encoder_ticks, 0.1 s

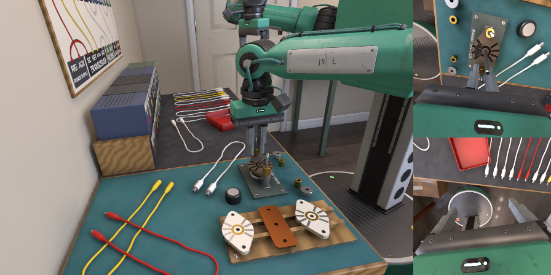R joints 109 56 -89 124 -71 98 -110, 445 -232 219, 0 0 -100, 0 -100 0, 110. L joints 91 23 -93 83 91 -87 133, 655 83 66, 0 1 -100, 96 -29 -1, 14. Torso joints 493. Base. Camera 956 490 359, -35 -82 -46, -90 43 -7
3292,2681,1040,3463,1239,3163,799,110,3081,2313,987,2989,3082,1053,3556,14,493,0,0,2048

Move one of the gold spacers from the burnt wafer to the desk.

3293,2682,1040,3463,1239,3163,799,110,3108,2313,1008,2989,3102,1019,3556,7,493,0,0,2048
